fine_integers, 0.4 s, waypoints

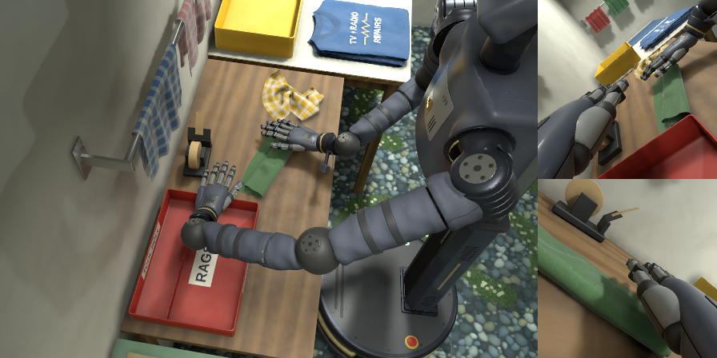R 431 -209 766, 42 -14 -89, 84 -30 45, 29, tips 56 104 74, 27 143 97, 4 153 102, -17 145 98, -40 123 85. L 584 71 883, -3 -37 -93, 8 92 -37, 30, tips 56 -104 74, 27 -144 97, 4 -153 102, -17 -144 98, -40 -123 85. Base. Camera 427 765 2099, 3 -54 -84, -99 -10 3
43080,-20920,76620,22377,15814,3820,2947,5555,10383,7409,2681,14314,9679,439,15345,10181,-1748,14485,9763,-3977,12288,8510,58397,7075,88283,-1371,-30716,5937,2962,5576,-10395,7427,2713,-14368,9695,428,-15345,10175,-1739,-14428,9770,-3968,-12276,8489,0,0,0

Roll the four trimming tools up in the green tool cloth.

42868,-21038,74893,22263,15916,3757,2978,5638,10377,7451,2699,14314,9655,426,15301,10210,-1731,14472,9748,-3984,12284,8515,58400,7076,88260,-1357,-30719,5925,2986,5673,-10362,7447,2718,-14374,9688,432,-15300,10203,-1731,-14421,9776,-3967,-12287,8477,1,0,0
